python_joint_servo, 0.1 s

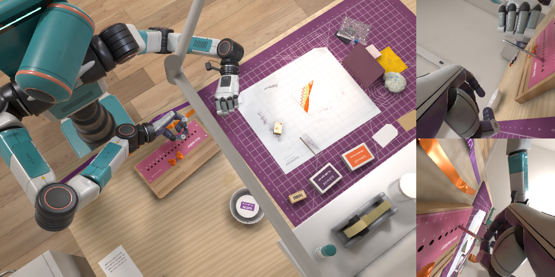R joints 106 2 -120 124 -15 -39 34, 351 255 78, 70 60 -39, -66 75 -4, 0, tips 18 39 104, 20 54 103, 7 34 78, -9 30 71, -17 31 63. L joints -15 28 53 121 107 -72 -74, 380 388 88, 66 -23 -71, -41 68 -61, 7, tips 18 -29 104, 18 -67 105, 7 -36 86, -8 -31 79, -18 -32 70. Torso joints 257. Camera 782 30 1372, -27 19 -94, 57 82 0
right.servo_j([1.857, 0.038, -2.099, 2.157, -0.267, -0.686, 0.595])
right.gripper.move(0.000)
right.move_thumb(0.018, 0.039, 0.104)
right.move_index(0.020, 0.054, 0.103)
right.move_middle(0.007, 0.034, 0.078)
right.move_ring(-0.009, 0.030, 0.071)
right.move_little(-0.017, 0.031, 0.063)
left.servo_j([-0.263, 0.490, 0.919, 2.118, 1.872, -1.261, -1.300])
left.gripper.move(0.007)
left.move_thumb(0.018, -0.029, 0.104)
left.move_index(0.018, -0.067, 0.105)
left.move_middle(0.007, -0.036, 0.086)
left.move_ring(-0.008, -0.031, 0.079)
left.move_little(-0.018, -0.032, 0.070)
torso.move(0.257)

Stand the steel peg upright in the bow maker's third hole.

right.servo_j([1.884, 0.015, -2.109, 2.161, -0.243, -0.710, 0.573])
right.move_thumb(0.018, 0.042, 0.102)
right.move_index(0.020, 0.052, 0.102)
right.move_ring(-0.009, 0.030, 0.070)
right.move_little(-0.017, 0.032, 0.063)
left.move_middle(0.006, -0.036, 0.087)
left.move_ring(-0.008, -0.031, 0.078)
left.move_little(-0.018, -0.032, 0.071)
